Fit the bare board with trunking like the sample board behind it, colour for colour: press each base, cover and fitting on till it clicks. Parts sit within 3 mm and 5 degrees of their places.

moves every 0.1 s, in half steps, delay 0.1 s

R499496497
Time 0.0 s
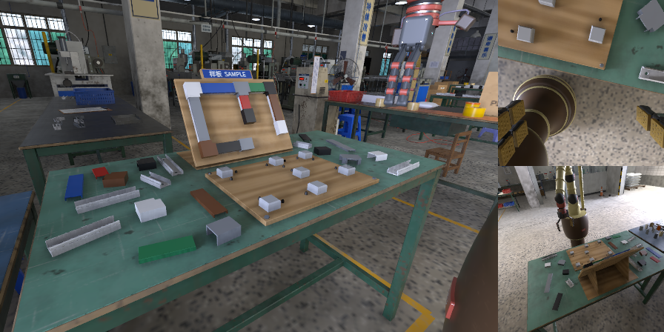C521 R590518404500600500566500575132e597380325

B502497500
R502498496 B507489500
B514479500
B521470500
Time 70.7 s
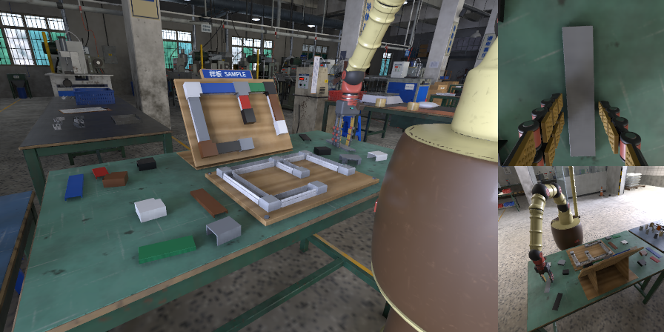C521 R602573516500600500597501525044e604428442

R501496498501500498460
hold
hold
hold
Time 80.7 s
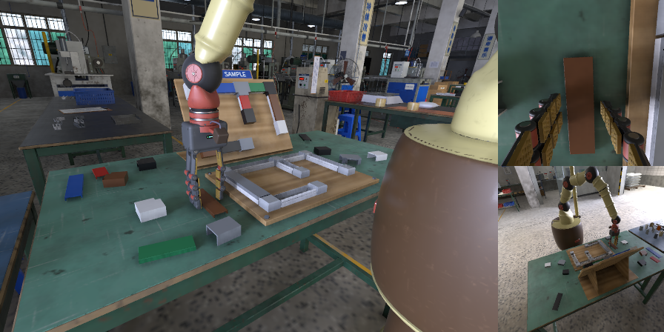C521 R473573385500600500582500557052e530416370

hold
R503496499500500500460
R502496501500500500460
hold
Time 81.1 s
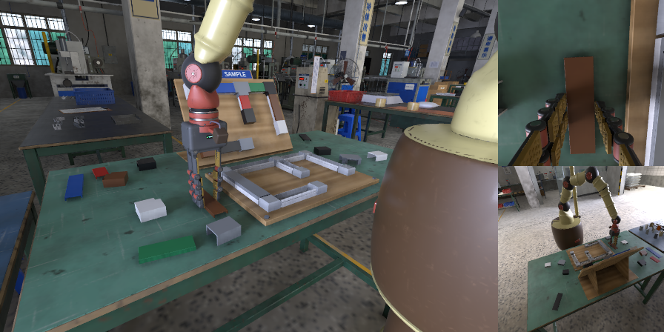C521 R473573385500600500582500557035e530416370

hold
hold
hold
hold
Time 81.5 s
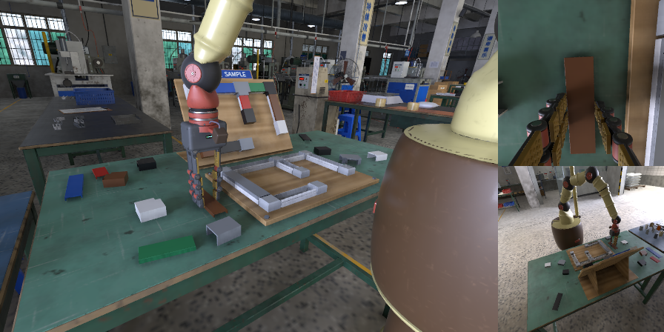C521 R473573385500600500582500557035e530416370

hold
R503484499
R504466500
R511438505
R522420515
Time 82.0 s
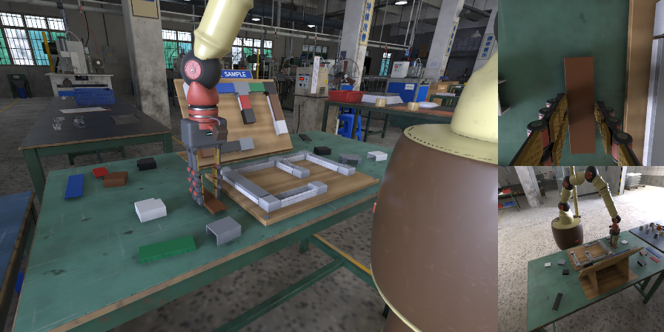C521 R473570385500600500582500557035e531414370

R546432533
R573460552
R596484568
R605494577
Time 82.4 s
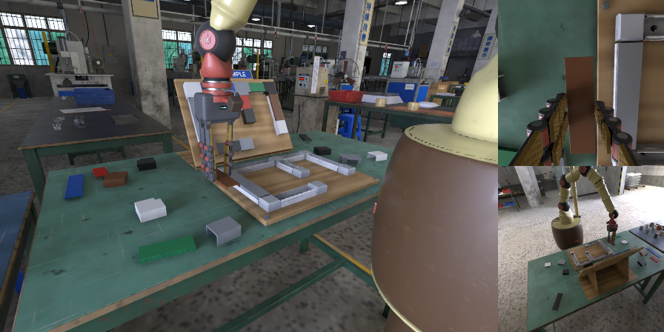C521 R482557391500600500582500557035e542404372

R611498579501502498500
R611496579
R612496580
R612498580503500499500
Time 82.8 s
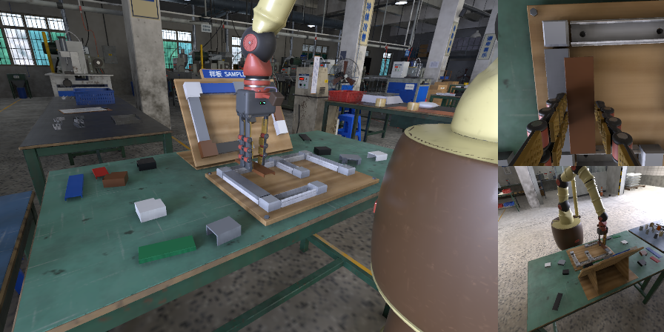C521 R504557408499600499583501556035e554399381

R612498580
R611498579
R611500579502502496500
R612502580
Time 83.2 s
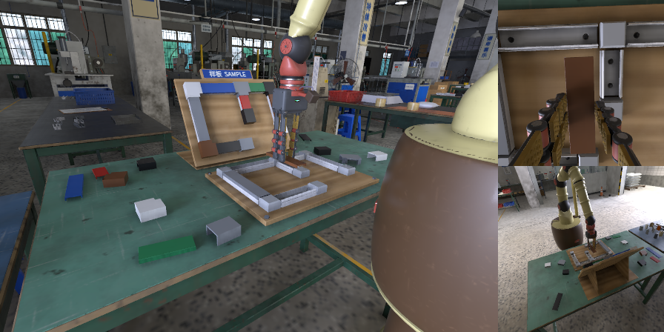C521 R528557425499600499583502556035e566396390

R612508580
R611514579
R600516570
R583514559
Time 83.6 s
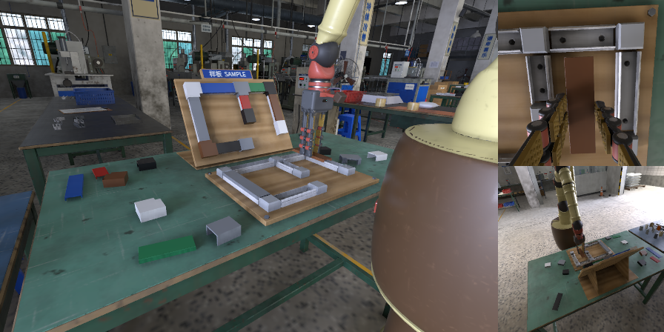C521 R551559441499600499583502556035e578397400

R553510538
R526506519
R510500507
hold
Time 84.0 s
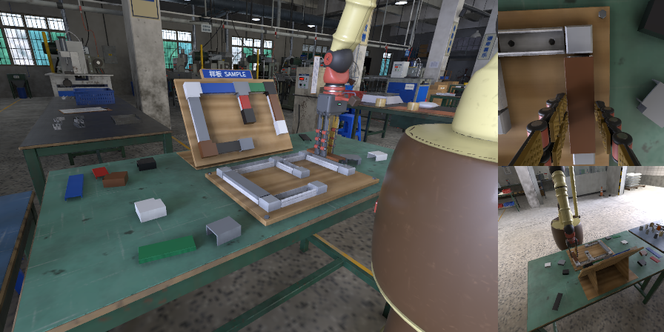C521 R563562451500600499583501555035e583400406

hold
hold
hold
hold
R498498495
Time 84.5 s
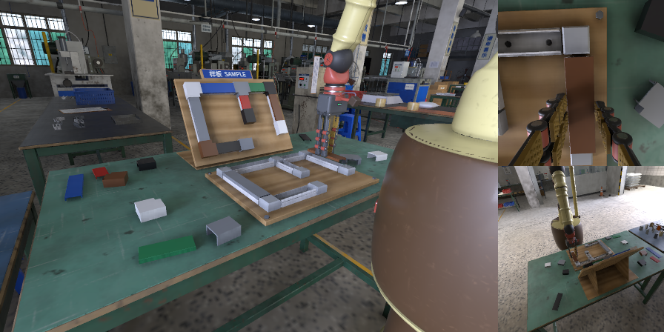C521 R564562451500600500583500556035e583400406

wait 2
R501496498
hold
R501498498
R499504497
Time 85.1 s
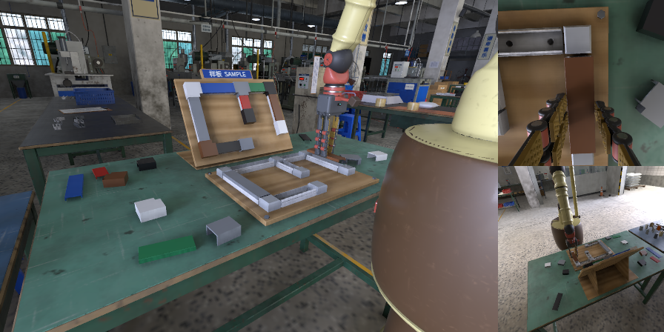C521 R563562450500600500583500556035e583400406

R499510497500502500500
R501514498
R501514498
R502516496
